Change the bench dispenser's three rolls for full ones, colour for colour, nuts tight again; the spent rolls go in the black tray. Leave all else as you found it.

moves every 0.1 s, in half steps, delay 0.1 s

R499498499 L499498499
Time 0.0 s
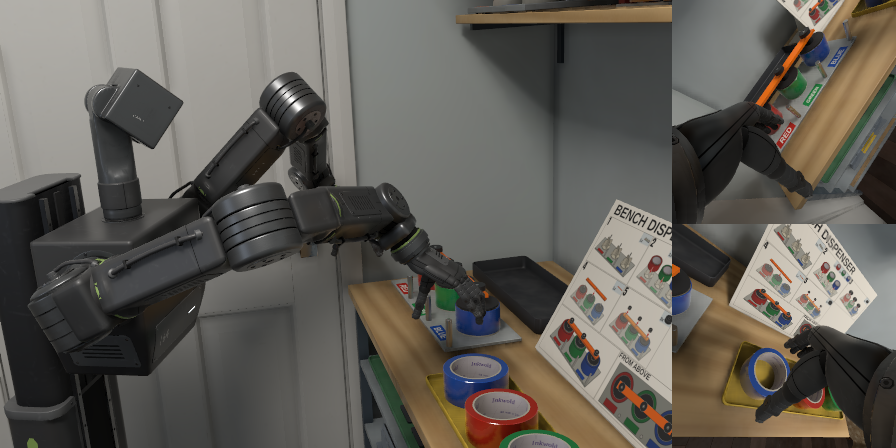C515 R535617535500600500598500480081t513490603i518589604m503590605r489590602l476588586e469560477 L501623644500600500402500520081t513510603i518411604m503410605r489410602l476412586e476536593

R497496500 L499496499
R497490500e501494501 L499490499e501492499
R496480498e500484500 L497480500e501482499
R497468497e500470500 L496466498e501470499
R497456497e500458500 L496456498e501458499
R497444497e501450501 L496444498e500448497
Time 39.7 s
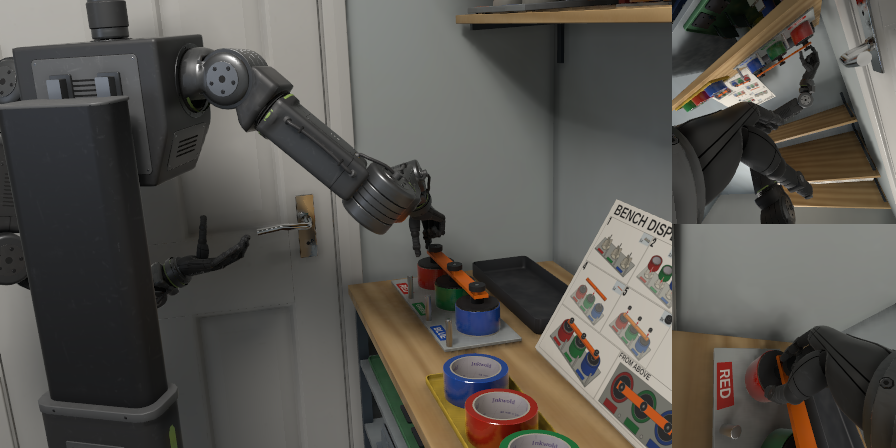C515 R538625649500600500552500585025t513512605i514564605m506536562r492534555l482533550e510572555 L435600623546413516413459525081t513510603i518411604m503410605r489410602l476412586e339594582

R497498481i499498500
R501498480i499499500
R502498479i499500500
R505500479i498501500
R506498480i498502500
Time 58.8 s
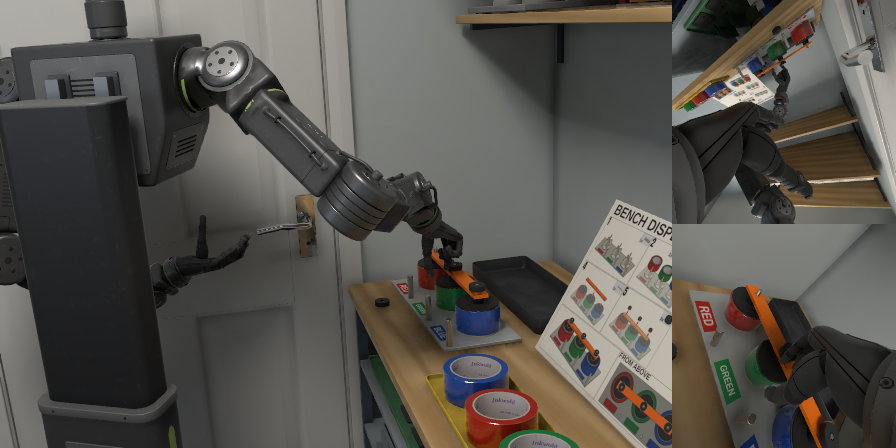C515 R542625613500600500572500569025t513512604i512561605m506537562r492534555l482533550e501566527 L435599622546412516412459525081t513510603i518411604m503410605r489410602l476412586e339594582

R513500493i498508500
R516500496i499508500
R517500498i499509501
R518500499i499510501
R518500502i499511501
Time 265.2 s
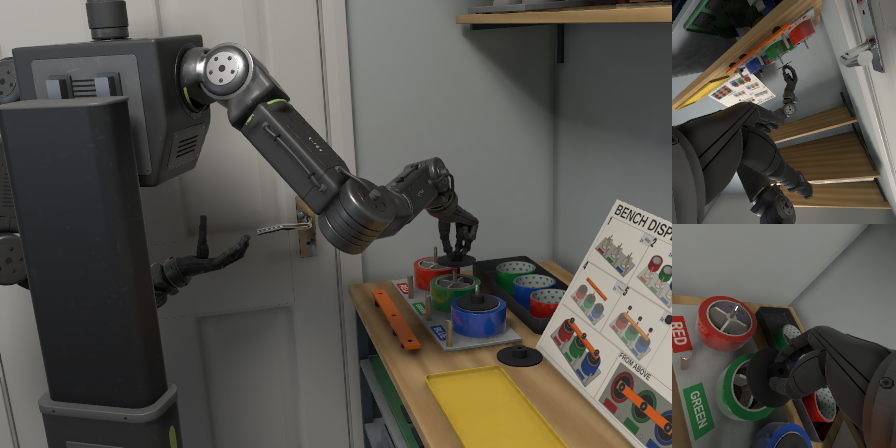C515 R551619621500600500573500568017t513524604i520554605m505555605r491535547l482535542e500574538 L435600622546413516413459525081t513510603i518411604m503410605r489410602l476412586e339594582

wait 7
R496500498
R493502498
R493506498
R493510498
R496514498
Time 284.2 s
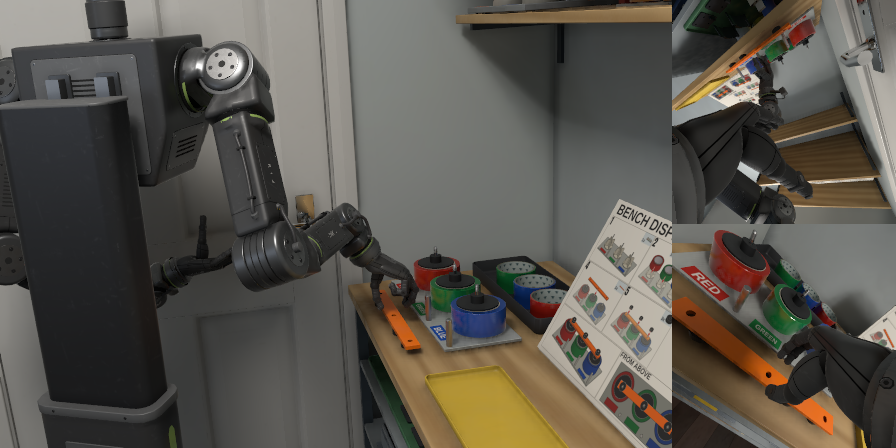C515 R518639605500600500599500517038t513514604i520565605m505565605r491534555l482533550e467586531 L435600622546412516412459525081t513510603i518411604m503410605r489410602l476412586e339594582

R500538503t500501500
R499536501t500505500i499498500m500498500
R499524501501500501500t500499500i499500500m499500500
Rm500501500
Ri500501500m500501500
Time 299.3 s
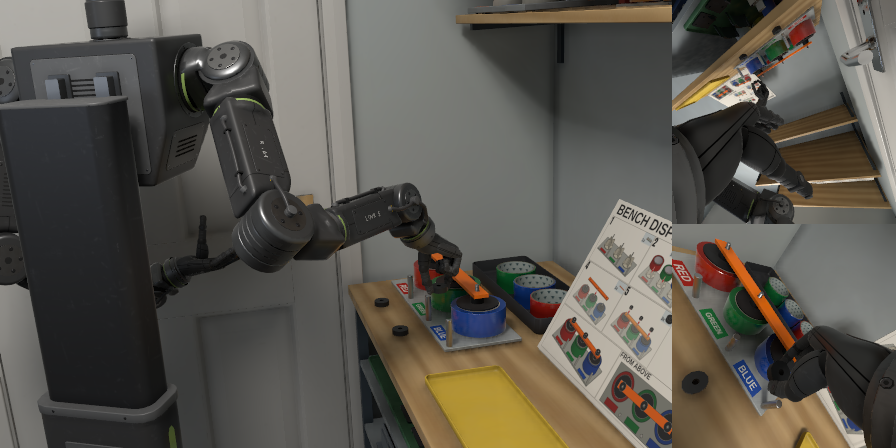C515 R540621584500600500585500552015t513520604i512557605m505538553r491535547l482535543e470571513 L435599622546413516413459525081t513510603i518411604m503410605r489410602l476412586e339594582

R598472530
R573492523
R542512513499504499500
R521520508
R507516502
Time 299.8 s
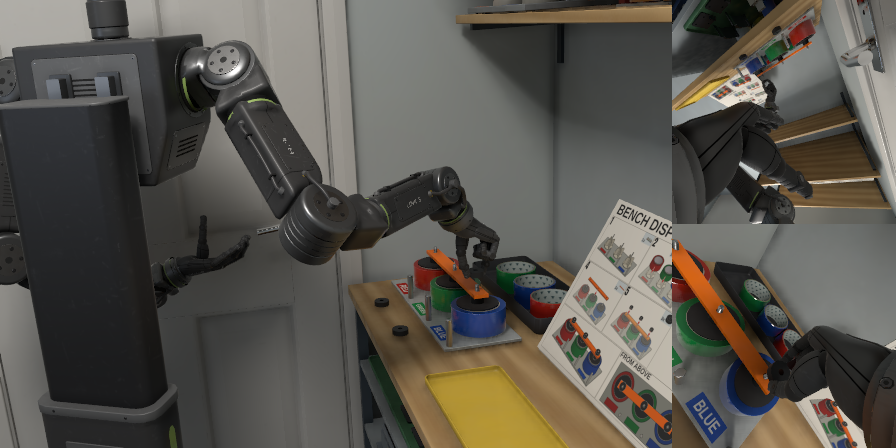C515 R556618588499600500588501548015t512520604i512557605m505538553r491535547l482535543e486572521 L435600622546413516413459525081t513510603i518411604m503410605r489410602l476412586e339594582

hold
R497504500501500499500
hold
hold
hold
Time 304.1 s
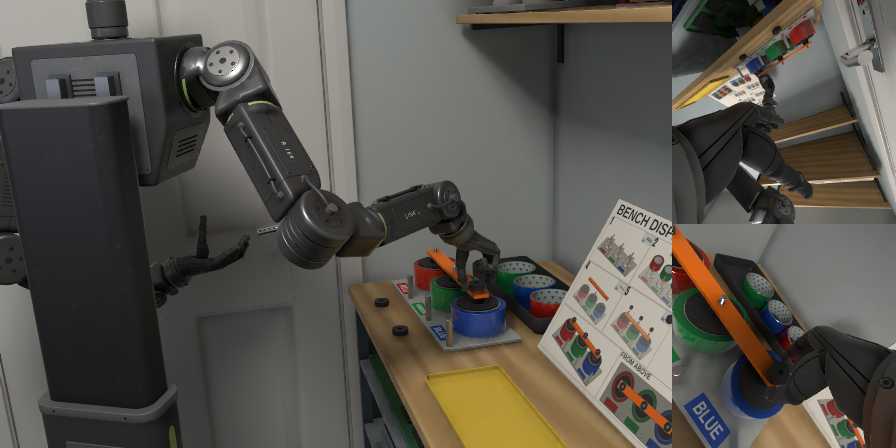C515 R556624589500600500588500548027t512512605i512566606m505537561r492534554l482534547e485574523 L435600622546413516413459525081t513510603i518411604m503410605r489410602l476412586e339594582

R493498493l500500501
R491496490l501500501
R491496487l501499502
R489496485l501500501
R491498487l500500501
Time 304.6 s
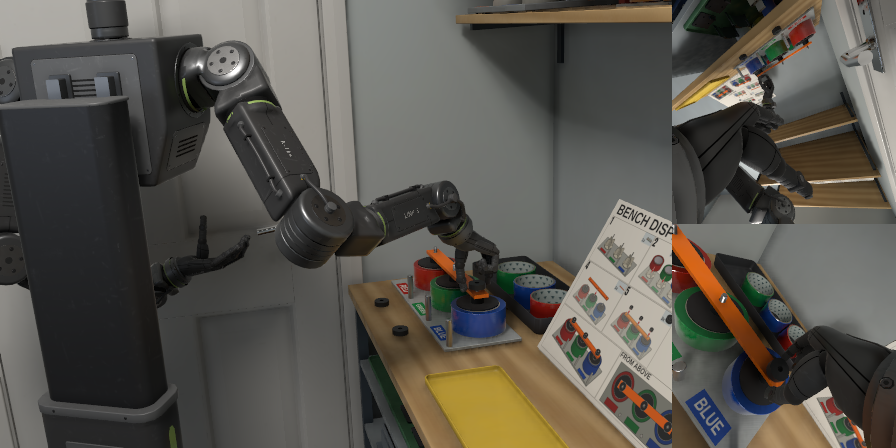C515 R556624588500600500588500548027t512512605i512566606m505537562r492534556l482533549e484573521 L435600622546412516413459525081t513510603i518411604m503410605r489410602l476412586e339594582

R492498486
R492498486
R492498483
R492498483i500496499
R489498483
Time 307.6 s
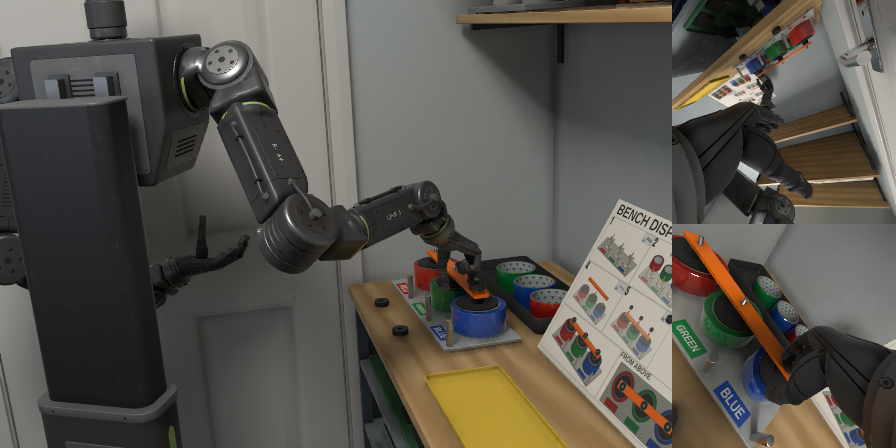C515 R548624589500600500588500548029t512512605i514570605m505537562r492534556l482533550e479575520 L434600622546412516412459525081t513510603i518411604m503410605r489410602l476412586e339594582

R516498499i497503500
R514498498i498499500
R514498498i500492500
R513498496i501491500
R513498493i501492500
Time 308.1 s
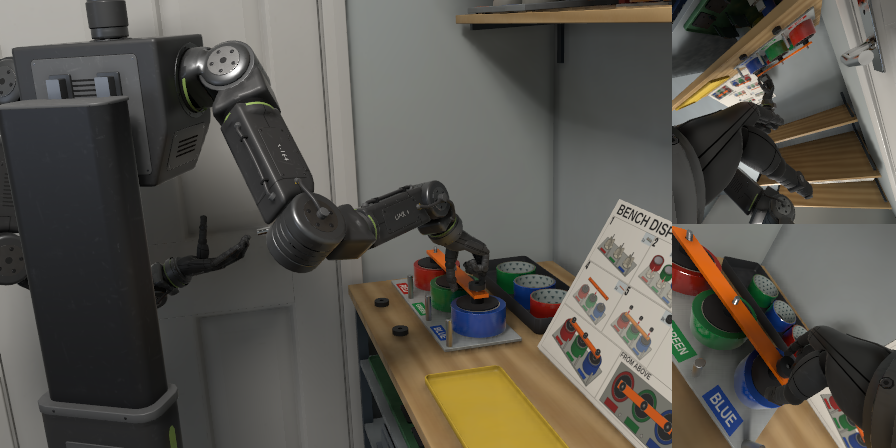C515 R552624589500600500588500548032t512511605i511574605m505537562r492534556l482533550e481575521 L435600622546413516413459525081t513510603i518411604m503410605r489410602l476412586e339594582

R510498491i501493500
R509498486i501494500
R506498483i500494500
R504498483
R499498482
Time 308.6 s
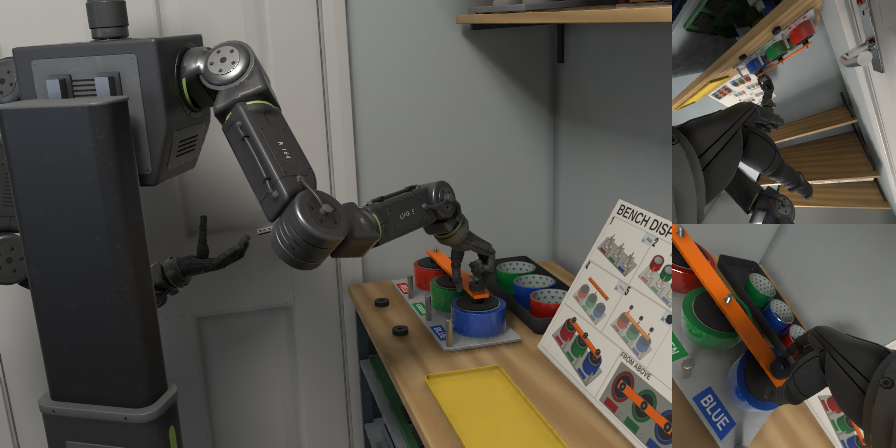C515 R554624588500600500588500548029t512512605i513569606m505537562r492534556l482533550e483574521 L435600622546413516413459525081t513510603i518411604m503410605r489410602l476412586e339594582

R497500481i499494499
R495500480i500493499
R494500481
R489498483i500492499
R485498487
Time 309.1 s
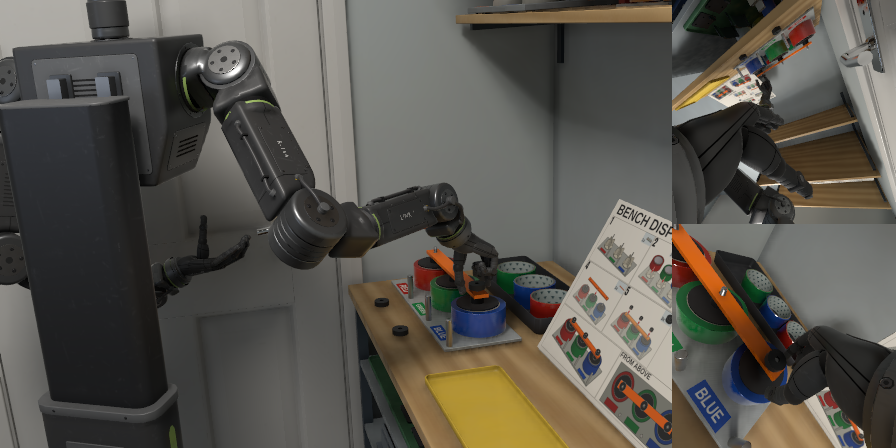C515 R555624584500600500588500548029t512512605i512569605m505537562r492534556l482533550e482573519 L435600622546413516413459525081t513510603i518411604m503410605r489410602l476412586e339594582

R484498488i501492500
R482498489i502492500
R481498491
R479498495i502492500
R479498501i502493500
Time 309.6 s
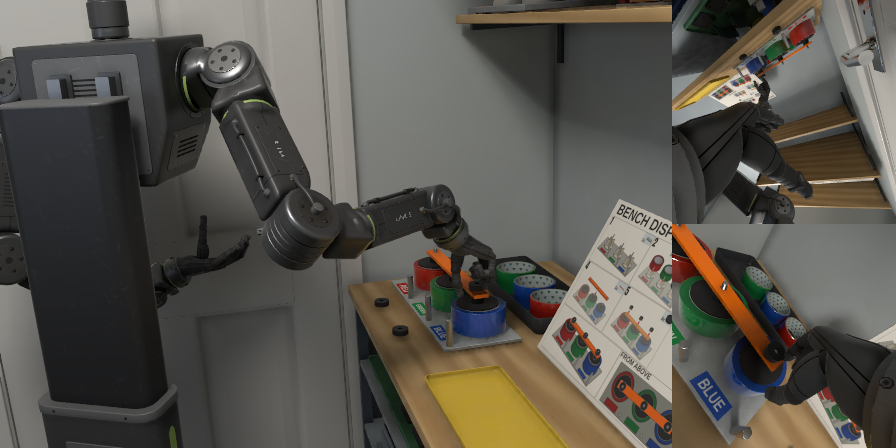C515 R553624582500600500588500547027t512512605i511566605m505537562r492534556l482533550e479572518 L435600622546413516413459525081t513510603i518411604m503410605r489410602l476412586e339594582

R479498503i502494500
R479500503i502496500
R481500506i502499500
R484500509i502501500
R487500512i501503500
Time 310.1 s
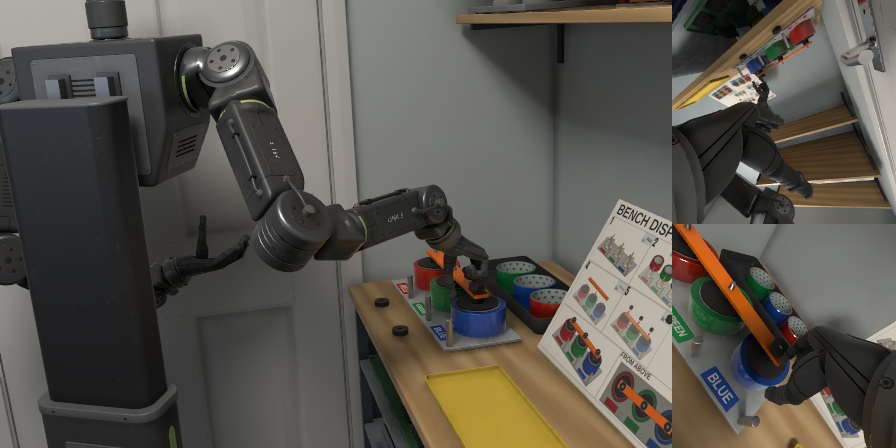C515 R549624581500600500588500547024t512512605i513560605m505537562r492534556l482533550e477573517 L435599622546412516412459525081t513510603i518411604m503410605r489410602l476412586e339594582

R487500515i501505500
R488500516i500506500
R489500515i500507500
R494500517i499508501
R498500518i499509501
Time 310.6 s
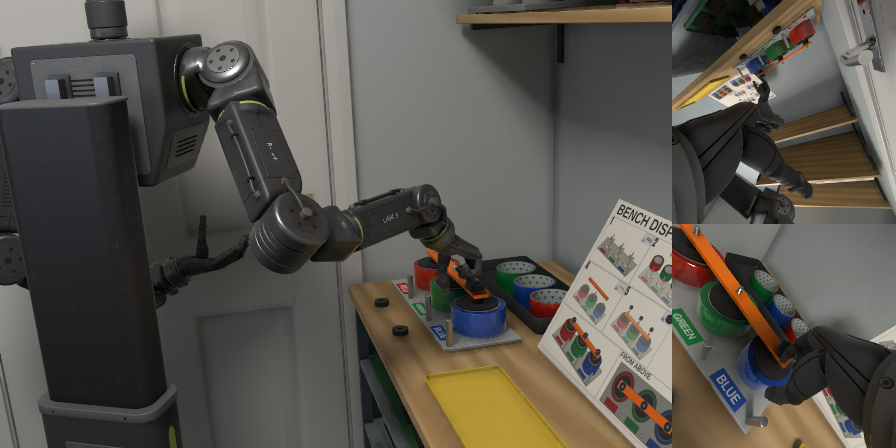C515 R547624583500600500588500548025t512512605i514561604m505537562r492534556l482533550e476574517 L435599622546412516412459525081t513510603i518411604m503410605r489410602l476412586e339594582

R501500518i499509501
R502500520i500510501
R506502519i500511500
R509500519i499513500
R514500515i499514500
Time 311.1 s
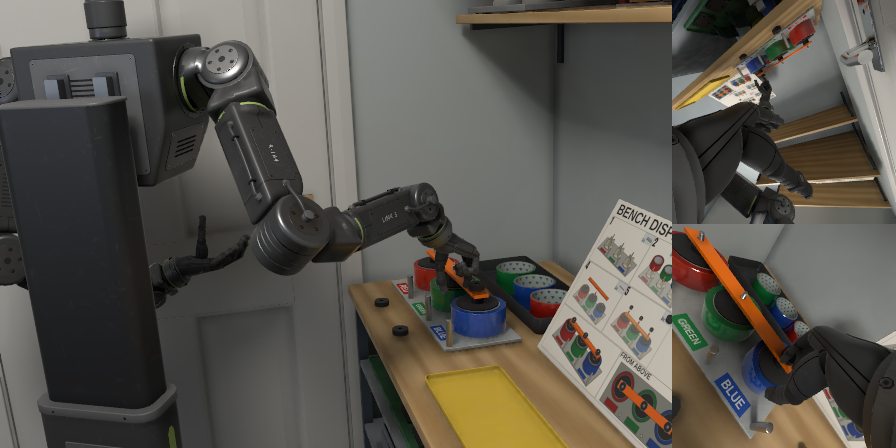C515 R546624586500600500588500548025t512512605i514561605m505537562r492534556l482533550e477575519 L434599622546412516412459525081t513510603i518411604m503410605r489410602l476412586e339594582

R516500512i498515500
R518500511i498515500
R520500506
R518500502i497508499
R516500499i497503499
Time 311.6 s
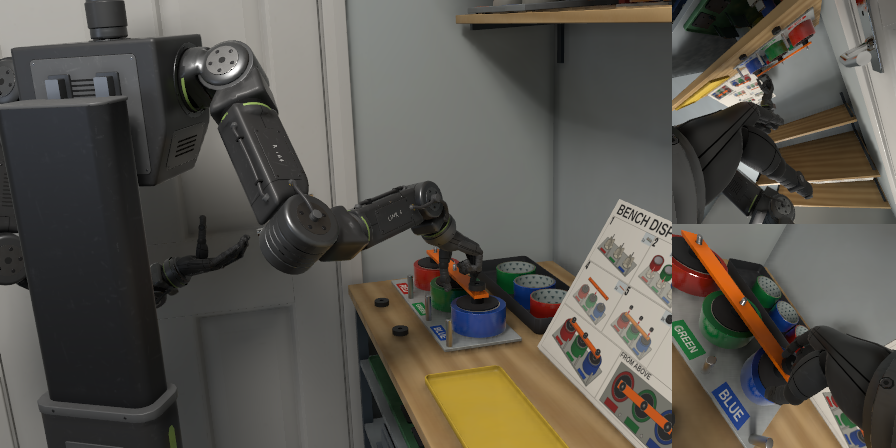C515 R549624589500600500588500548031t512512605i514573605m505537562r492534556l482533550e479576521 L434600622546413516412459525081t513510603i518411604m503410605r489410602l476412586e339594582

R514498498i498497500
R513498499i501492501
R513498496i501491501
R510500493i501492500
R509500489i501493500
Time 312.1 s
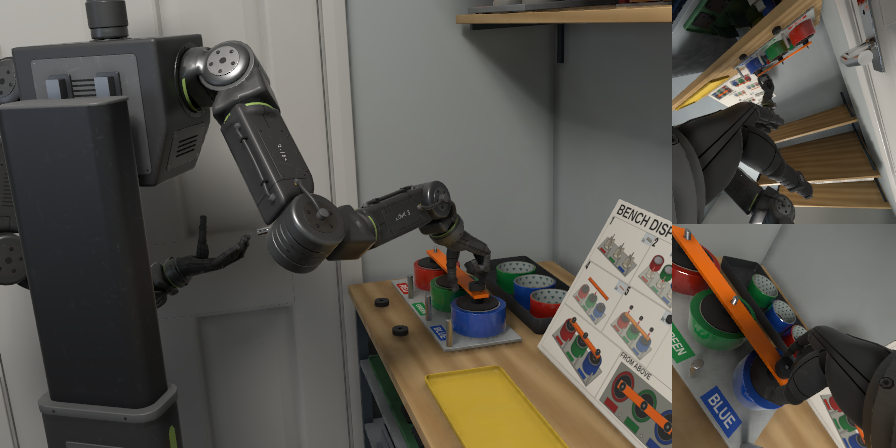C515 R552624589500600500588500548030t512511605i512572605m505537562r492534556l482533550e482575522 L435600622546413516413459525081t513510603i518411604m503410605r489410602l476412586e339594582

R509500486i501494500
R506498483i500494500e506488492
R505498482
R501498480i499494499
R498498480i499493499
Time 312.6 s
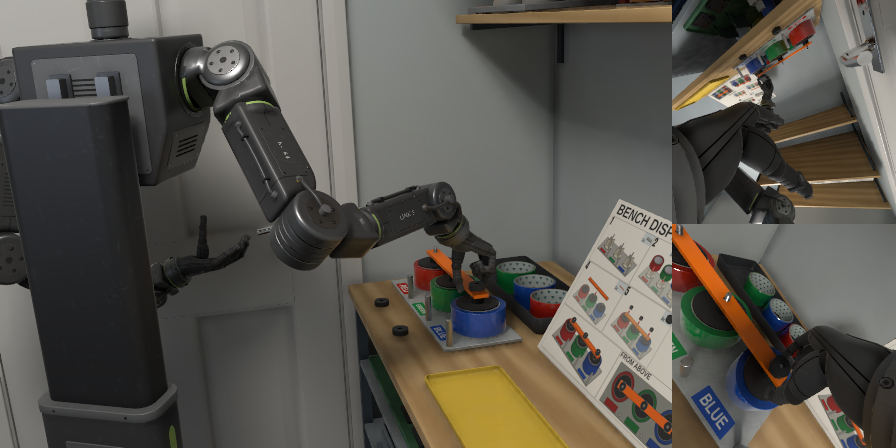C515 R554624587500600500588500548029t512512605i513569606m505537562r492534556l482533550e483574521 L435600622546413516413459525081t513510603i518411604m503410605r489410602l476412586e339594582

R497498481
R492498483i500492499
R488498484
R485498487
R484498488i501492500
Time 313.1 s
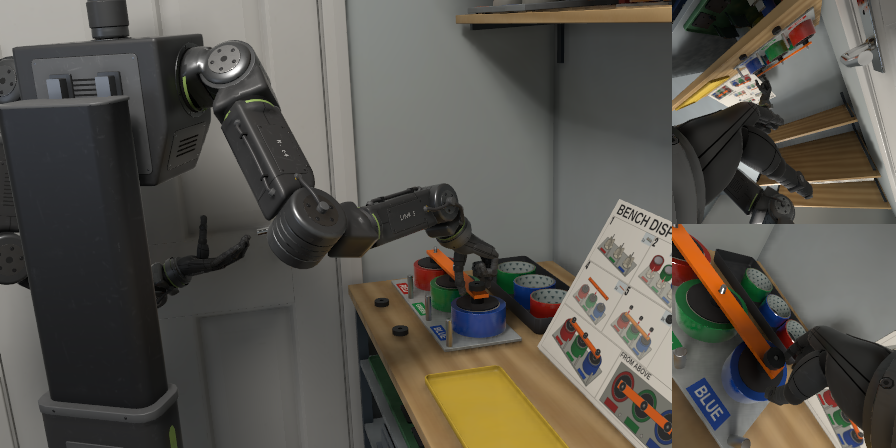C515 R554624584500600500588500548028t512512605i512568605m505537562r492534556l482533550e481573519 L435600622546413516413459525081t513510603i518411604m503410605r489410602l476412586e339594582

R482498489
R480498494i502492500
R479500495
R477500499
R479500501i503494500
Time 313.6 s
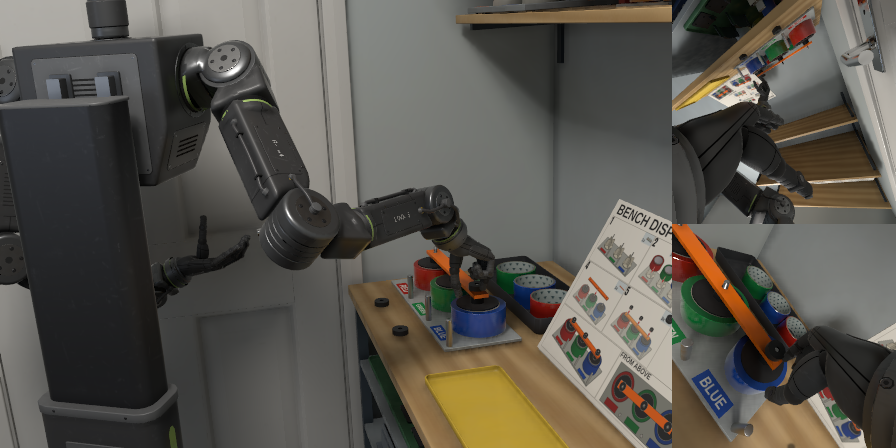C515 R552624581500600500588500547027t512512605i511565605m505537562r492534556l482533550e479572517 L435599622546412516413459525081t513510603i518411604m503410605r489410602l476412586e339594582

R480500505
R483500508i502498500
R484500512i501501500
R485500514i501504500
R485500514i501505500
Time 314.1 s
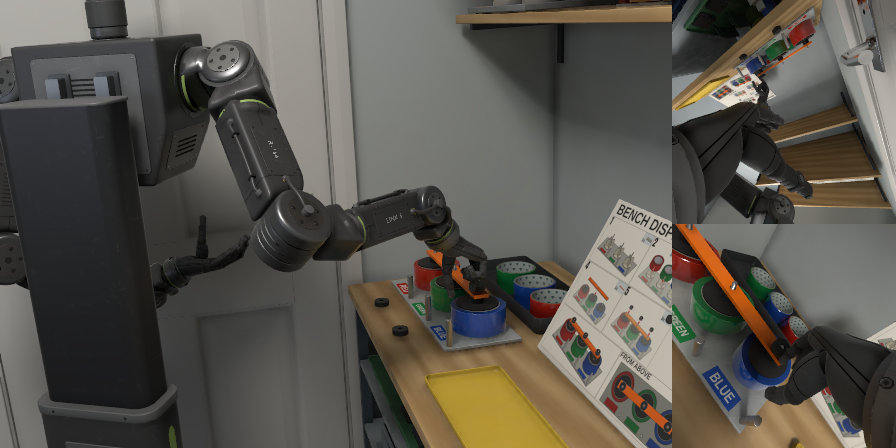C515 R549624582500600500588500547024t512512605i513559605m505537562r492534556l482533550e476573517 L435599622546412516412459525081t513510603i518411604m503410605r489410602l476412586e339594582

R487498515i500506500
R491498517i500507501
R494498520i500508501
R498500521i500509501
R501500521i500510501
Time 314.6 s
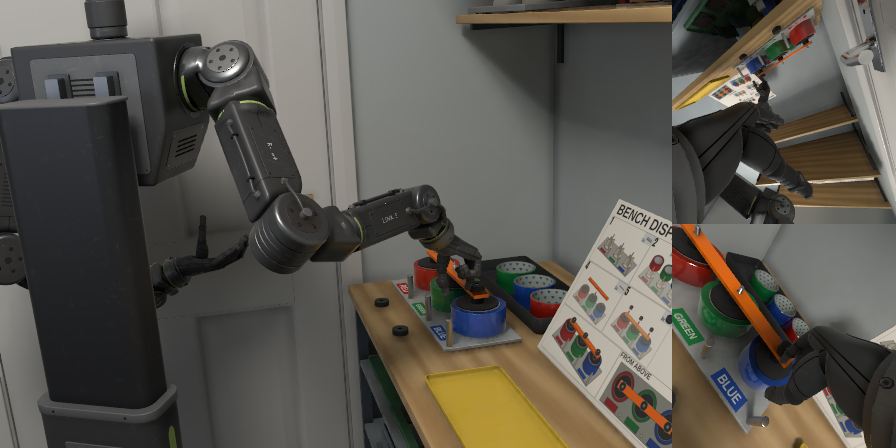C515 R547624584500600500588500547025t512512605i513561605m505537562r492534556l482533550e476574518 L435599622546412516412459525081t513510603i518411604m503410605r489410602l476412586e339594582

R502500520i500510500
R506500519i499511500
R511500517i499513500
R513500518500500500500i499514500
R501500501i498515500
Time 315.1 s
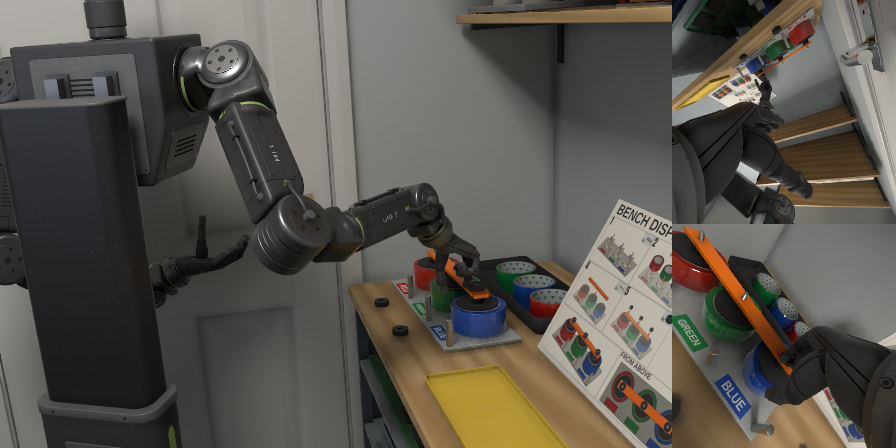C515 R547624587500600500588500548025t512512605i514561605m505537562r492534556l482533550e477575520 L434599622546412516412459525081t513510603i518411604m503410605r489410602l476412586e339594582

Ri498516500
Ri497514500
hold
Ri497508499
R503500494
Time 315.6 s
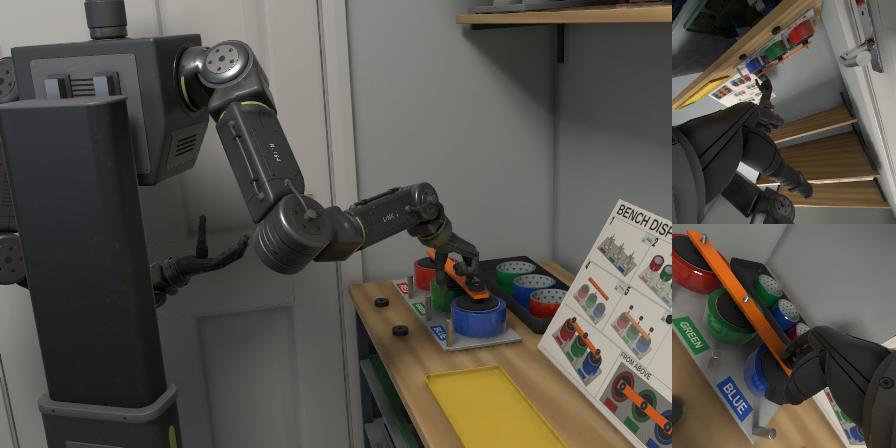C515 R546624588500600500588500548029t512512605i515570606m505537562r492534556l482533550e477575520 L434600623546412516412459525081t513510603i518411604m503410605r489410602l476412586e339594582

Ri496505499
R500500497i496504500
R494502500499504499500
R492502500i495503500
Ri495501499
Ri495499499
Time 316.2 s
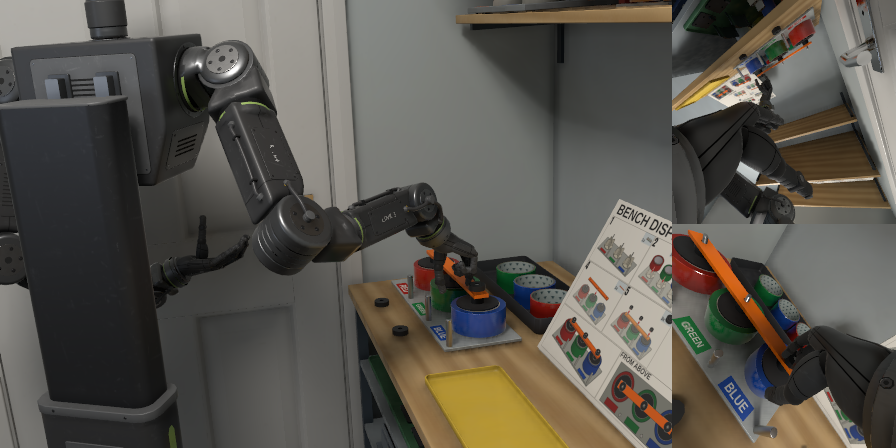C515 R546624588500600500588500548030t512511605i513572606m505537562r492534556l482533550e476575520 L434600622546412516412459525081t513510603i518411604m503410605r489410602l476412586e339594582

Ri496497499
Ri497496499
Ri498495500
Ri498495500
Ri498495500
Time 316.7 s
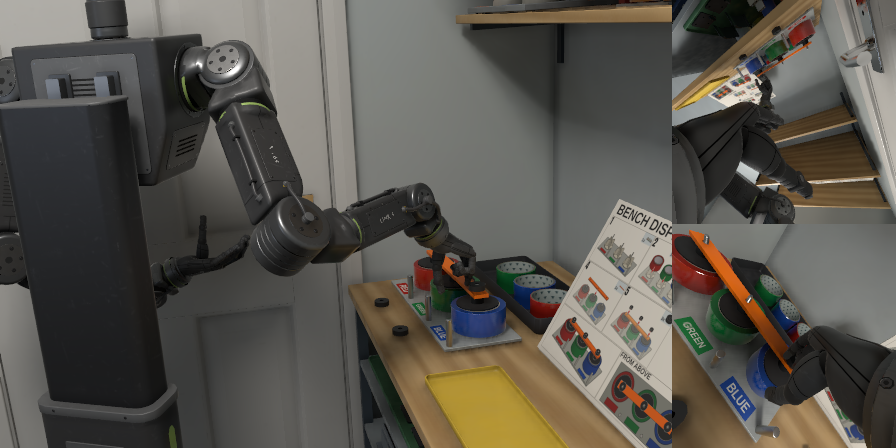C515 R545624588500600500588500547030t512511605i511571605m505537562r492534556l482533550e476576520 L435600623546413516412459525081t513510603i518411604m503410605r489410602l476412586e339594582

Ri499496500
Ri499497500
Ri500498500
R503500497
R506500495
R510500493
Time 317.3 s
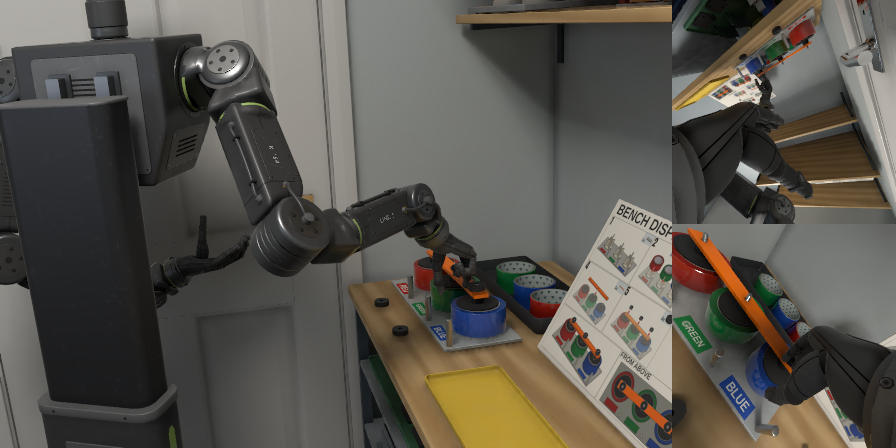C515 R545624588500600500588500547027t512512605i512565605m505537562r492534556l482533550e476576520 L435600622546413516413459525081t513510603i518411604m503410605r489410602l476412586e339594582

R513500493i500501499
R514500498
R515500502i499505500
R515500505501502501500i498508501
R517500506i497511501
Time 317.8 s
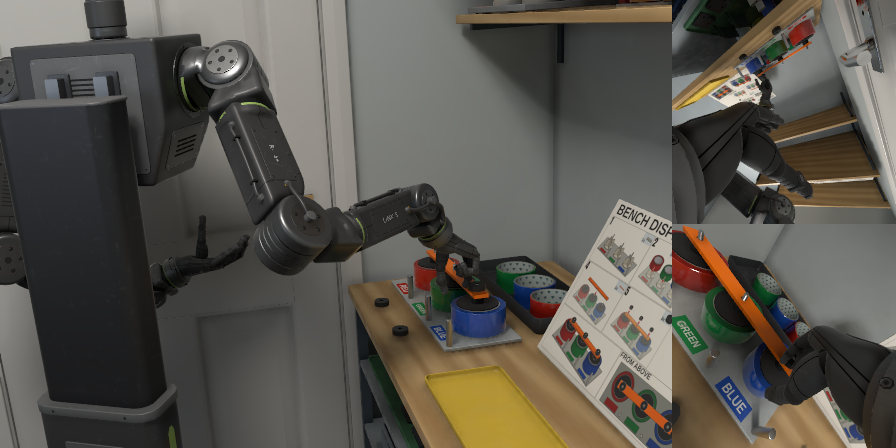C515 R547625588500600500588500547024t512512605i514559604m505537562r492534556l482533550e477576520 L434600622546412516412459525081t513510603i518411604m503410605r489410602l476412586e339594582

R520500506i497514501
R521500505i497517501
R500500500i496520501
Ri496522501
R495502494i496522500
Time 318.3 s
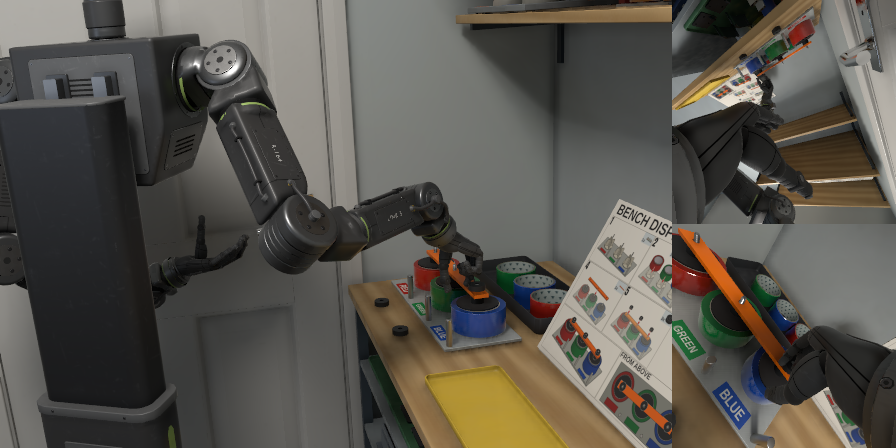C515 R548624589499600500588500547023t512512605i514557604m505537562r492534556l482533550e479576522 L434599622546412516412459525081t513510603i518411604m503410605r489410602l476412586e339594582

Ri496516499
hold
R502500496i496505499
Ri497499499
Ri497496500
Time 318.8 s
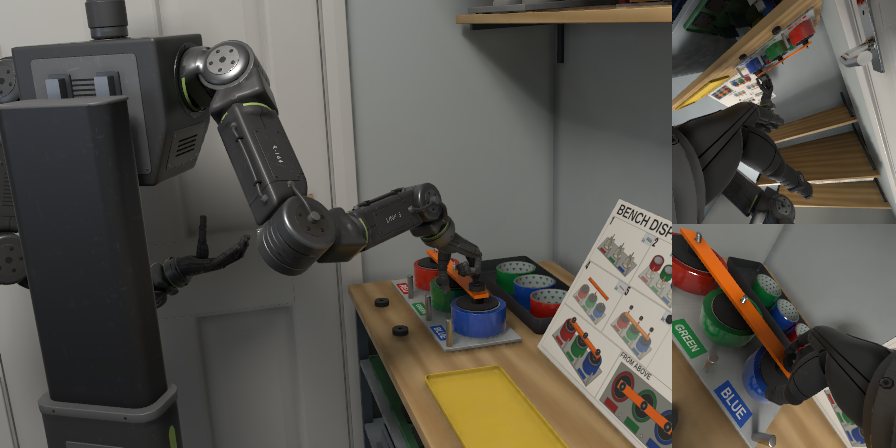C515 R548625589500600500588500547034t512511605i512579605m505537562r492534556l482533550e478576521 L435600622546413516412459525081t513510603i518411604m503410605r489410602l476412586e339594582

Ri498493500
Ri498491500
Ri498490500
R494498503499500499500i499488500
R486498508i499487500
R486498508i499486500
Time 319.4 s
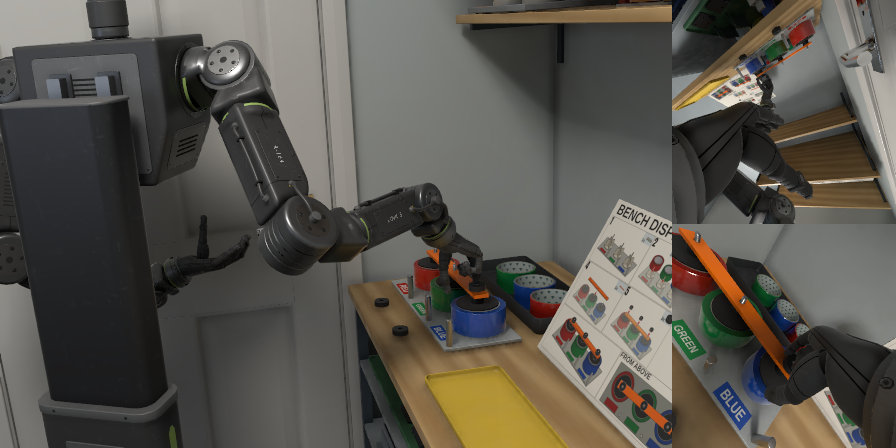C515 R548625589500600500588500547032t512511605i512576605m505537562r492534556l482533550e478576521 L435600623546413516413459525081t513510603i518411604m503410605r489410602l476412586e339594582

R487498507499500499500i500487500
hold
Ri501499500
R499498501i501504500
Ri501505500
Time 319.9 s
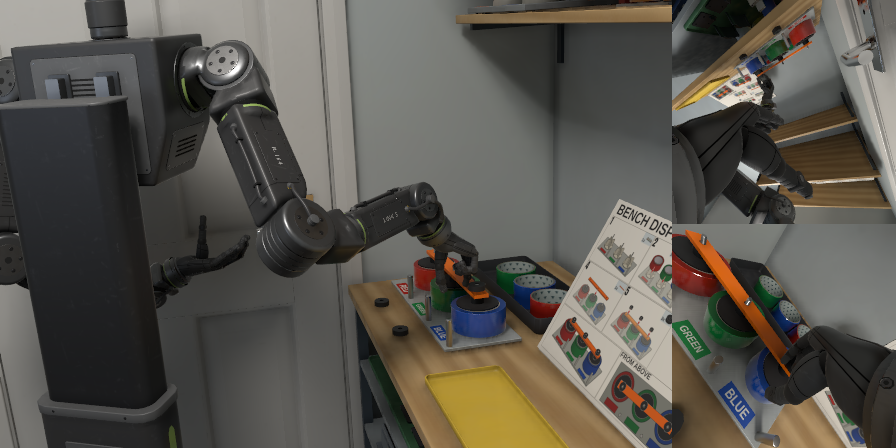C515 R547625590500600499588500547025t512512605i512561605m505537562r492534556l482533550e478577522 L435600622546412516413459525081t513510603i518411604m503410605r489410602l476412586e339594582

hold
hold
hold
R500498497
R503498494
R506498492
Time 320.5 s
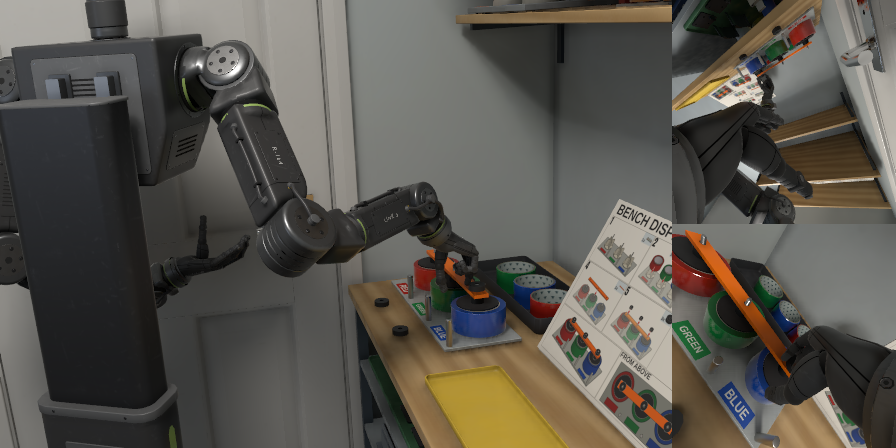C515 R547625590500600499588500547027t512512605i513566605m505537562r492534556l482533550e478577522 L435600622546413516413459525081t513510603i518411604m503410605r489410602l476412586e339594582

R509498492501500501500
R512498495
R514498498i499501500
R516498499i498503501
R517498501
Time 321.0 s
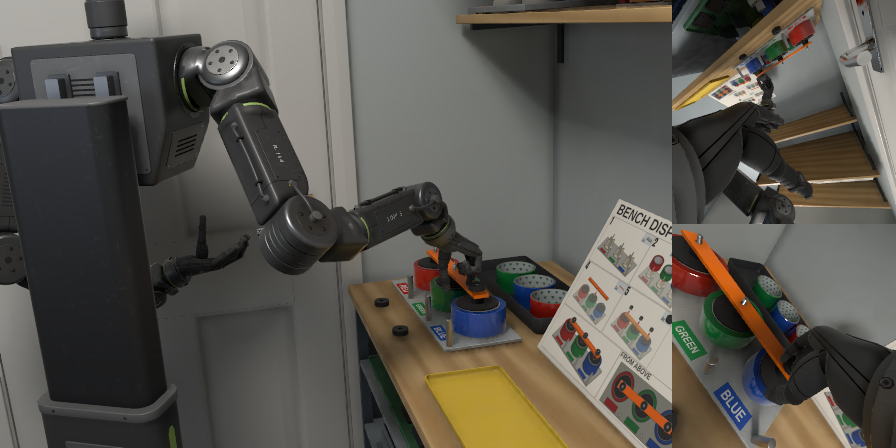C515 R548624590500600500588500548026t512512605i514563605m505537562r492534556l482533550e479576521 L434600622546412516412459525081t513510603i518411604m503410605r489410602l476412586e339594582

R519500497i497506500
R519500494
R517500492
R516500491
R513498491i498500500
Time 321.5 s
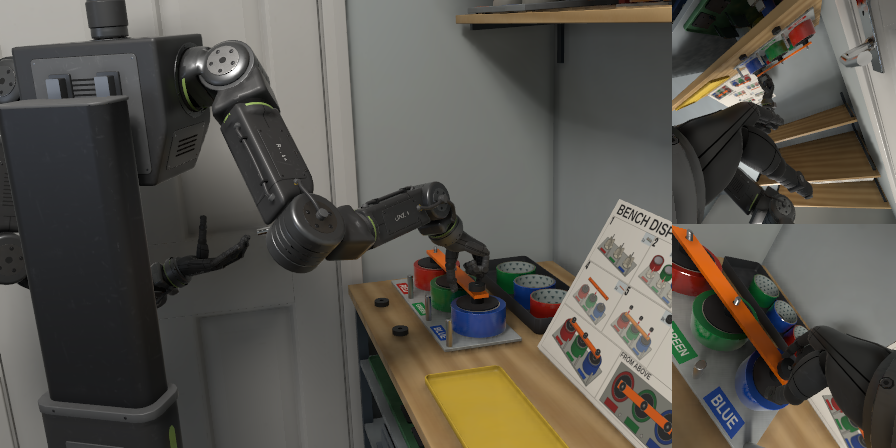C515 R552624589500600500588500548029t512512605i513570605m505537562r492534556l482533550e481576522 L435600622546413516413459525081t513510603i518411604m503410605r489410602l476412586e339594582

R510498488i498499500
R509498486i499498500
R508500485i499496500
R505498485i500496500
R501498486i501496500
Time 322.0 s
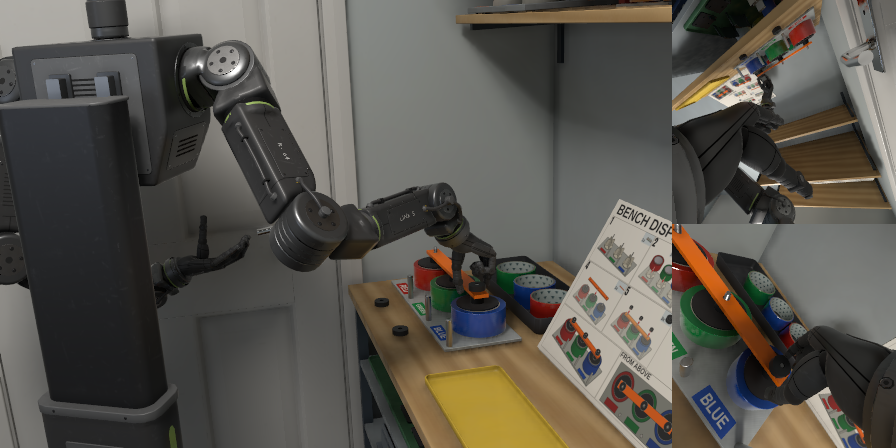C515 R554625587500600500588500547029t512511605i511570605m505537562r492534556l482533550e482575522 L435600622546413516413459525081t513510603i518411604m503410605r489410602l476412586e339594582

R496498484i501496500
R495500483i501495500
R495500483i501494500
R491500484i501493499
R488498487
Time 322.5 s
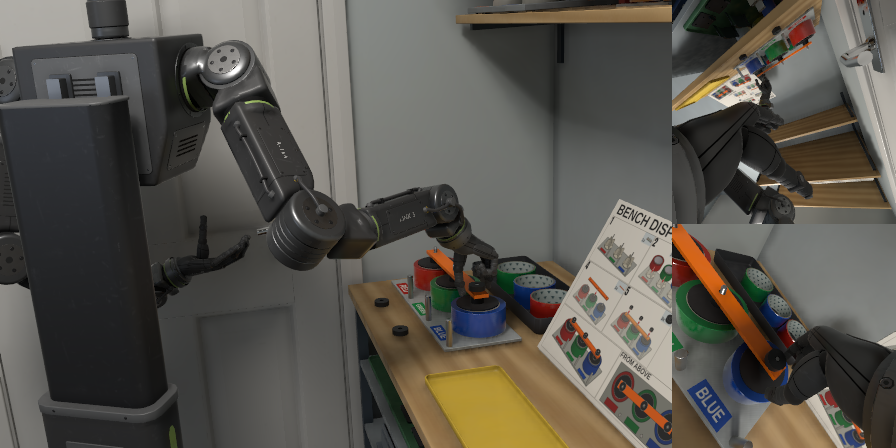C515 R555625584500600500588500547029t512511605i512569605m505537562r492534556l482533550e481574520 L435600622546413516413459525081t513510603i518411604m503410605r489410602l476412586e339594582

R484498488i501493499
R482498489i502492500
R481498491
R480498494i502491500
R479498498
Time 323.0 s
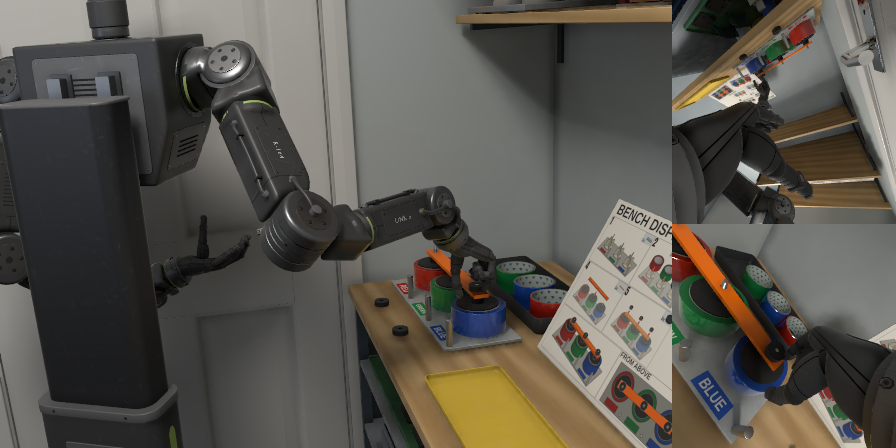C515 R553625582500600500588500547028t512511605i512568605m505537562r492534556l482533550e479573518 L435600622546413516413459525081t513510603i518411604m503410605r489410602l476412586e339594582

R479498501
R479500503i502495500
R480500505
R483500508i502500500
R484500512i501502500
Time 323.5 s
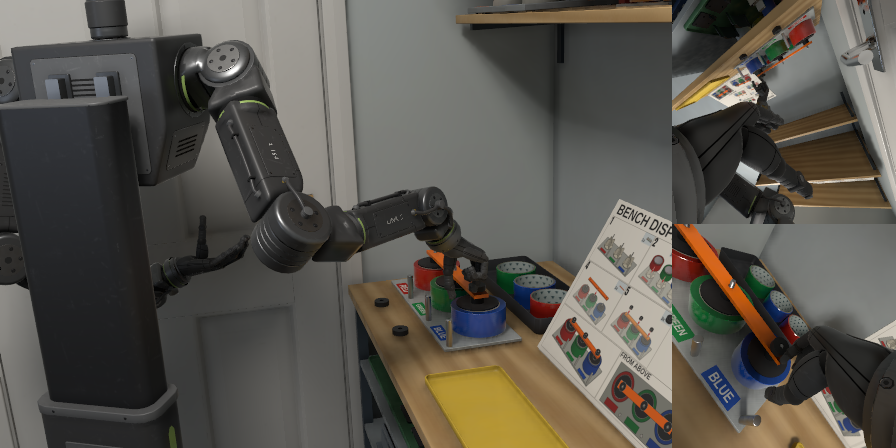C515 R549624581500600500588500547024t512512605i513560605m505537562r492534556l482533550e476573517 L435599622546412516412459525081t513510603i518411604m503410605r489410602l476412586e339594582

R487500515i501504500
R488500514i500505500
R489500515i500506501
R491500517i500507501
R495500518i499507501
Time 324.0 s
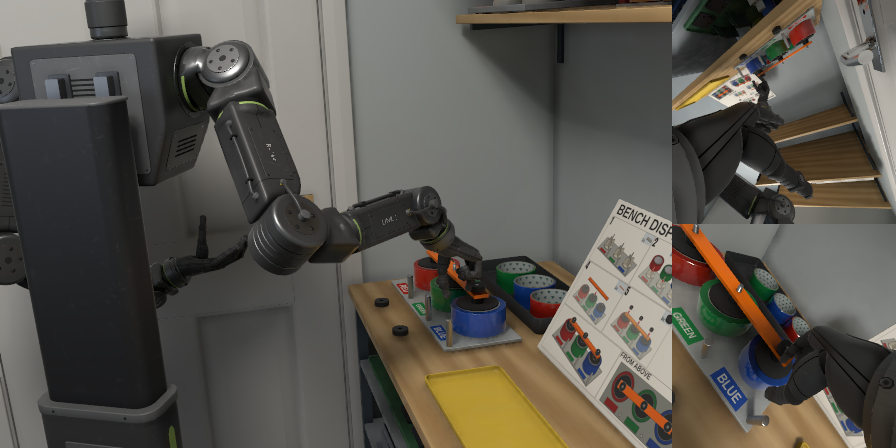C515 R547624583500600500588500547025t512512605i514561605m505537562r492534556l482533550e475574518 L435599622546412516412459525081t513510603i518411604m503410605r489410602l476412586e339594582

R498500521i499508500
R501500521i499508500
R502500520i500509500
R506500519i500510500
R509500516i500511500
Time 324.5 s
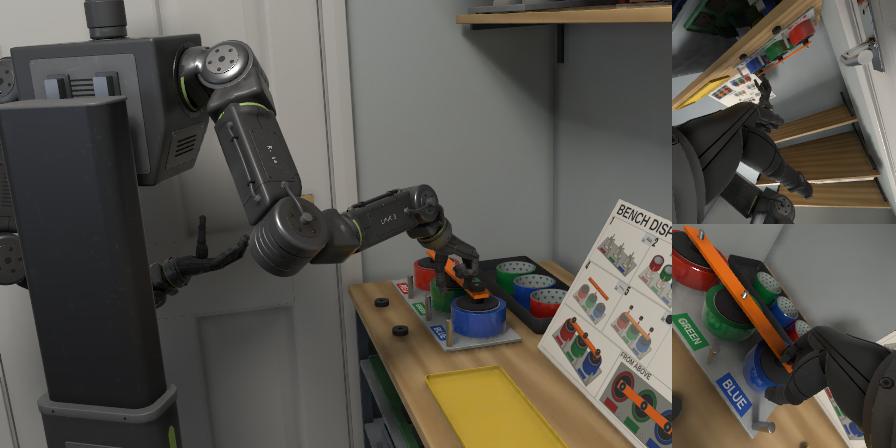C515 R546624586500600500588500547025t512512605i513562605m505537562r492534556l482533550e476576520 L434599622546412516412459525081t513510603i518411604m503410605r489410602l476412586e339594582

R512500513i499512500
R515500513i499513500
R516500512i498514500
R518500508
R520500504i497512500
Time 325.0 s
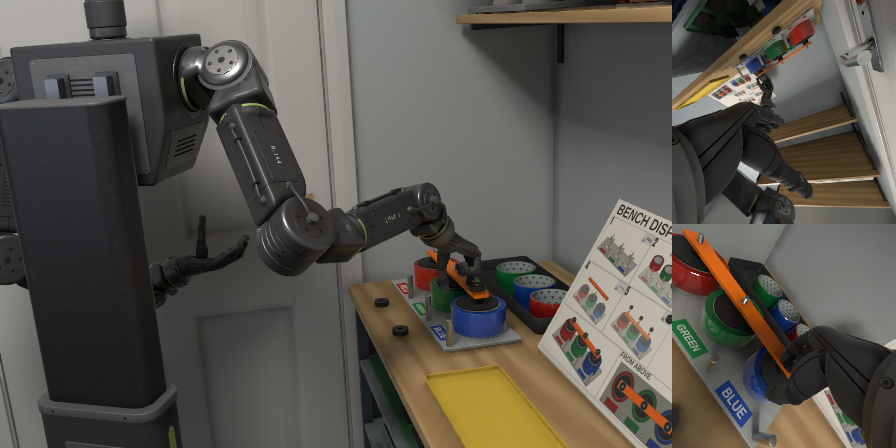C515 R548625589500600500588500547028t512512605i514567605m505537562r492534556l482533550e478576522 L434599622546412516412459525081t513510603i518411604m503410605r489410602l476412586e339594582

R520500501
R521500499i497510500
R500500500500500500500
Ri496511499
hold
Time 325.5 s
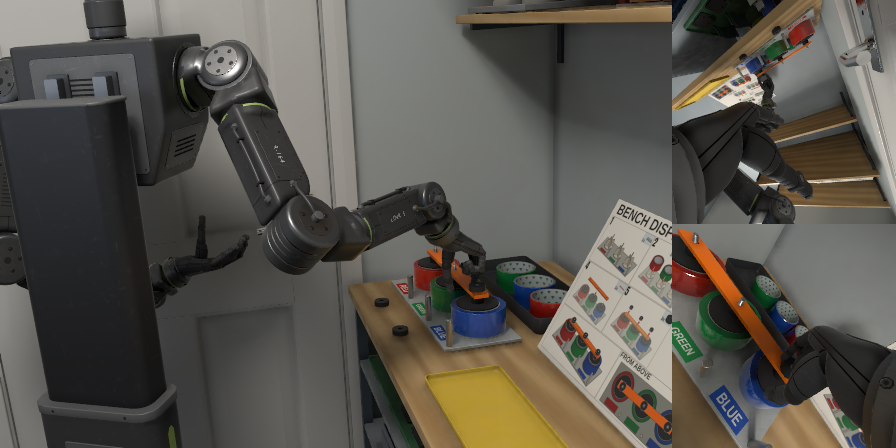C515 R550624590500600500588500548030t512512605i513571606m505537562r492534556l482533550e480576523 L434600622546412516412459525081t513510603i518411604m503410605r489410602l476412586e339594582

Ri497502499
Ri501493500
Ri502490501
Ri503489501
Ri502488500
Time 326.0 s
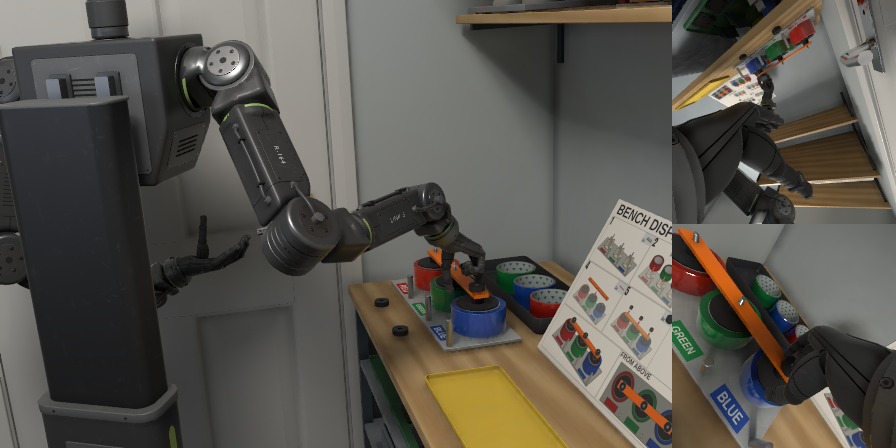C515 R550625590499600500588500548032t512511605i511574605m505537562r492534556l482533550e479577522 L435600622546413516413459525081t513510603i518411604m503410605r489410602l476412586e339594582

Ri501488500
Ri500490499
hold
R497490506i500495499
R498476515
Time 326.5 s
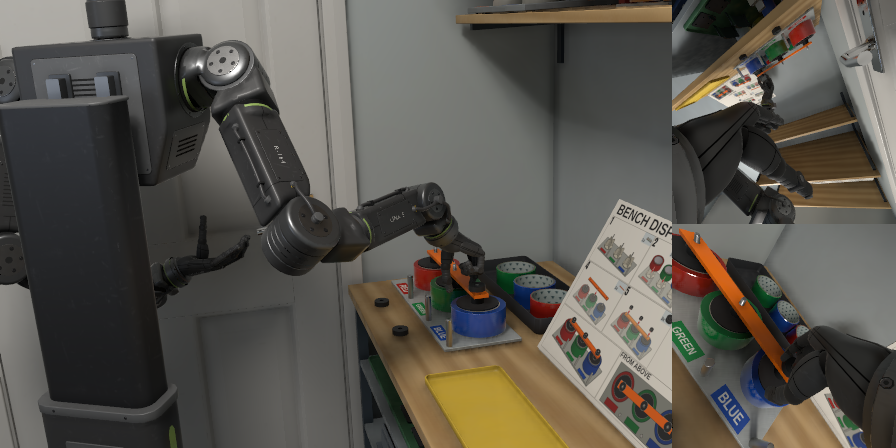C515 R549625590499600500588500548027t512512605i513565605m505537562r492534556l482533550e479577522 L435600622546413516413459525081t513510603i518411604m503410605r489410602l476412586e339594582

R501466516500492500500i499497500
R508464509500482500500i499501500
R516474496500470500500i499504501
R522484488500462500500i500505500
R523492484500458500500
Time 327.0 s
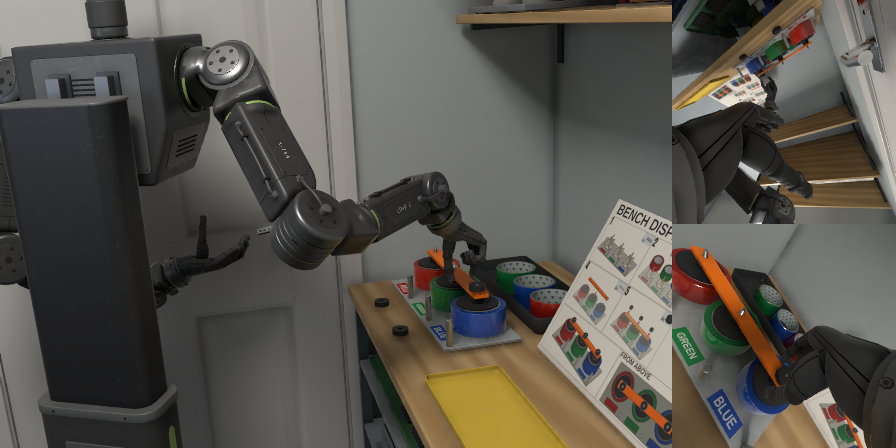C515 R551620591499600500583501556026t512512605i512564605m505537562r492534556l482533550e483574521 L435600622546412516413459525081t513510603i518411604m503410605r489410602l476412586e339594582

R522496485501460499500i500502500
R519498488501464499500
R513498491501470499500
R510502493500478500500
R509506495
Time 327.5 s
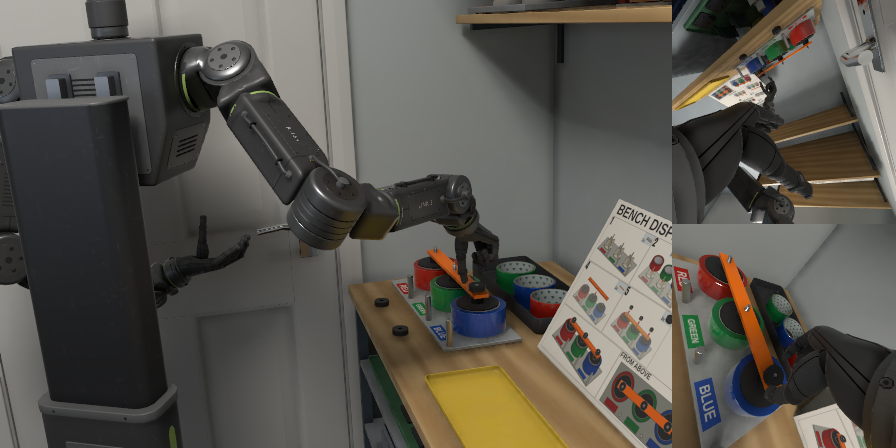C515 R555619589500600500567500574027t512512605i513567605m505537562r492534556l482533550e490565517 L435600622546412516413459525081t513510603i518411604m503410605r489410602l476412586e339594582

hold
hold
hold
hold
R500510503t500502500i500499500
R503520506500498497500t500505500i500496500
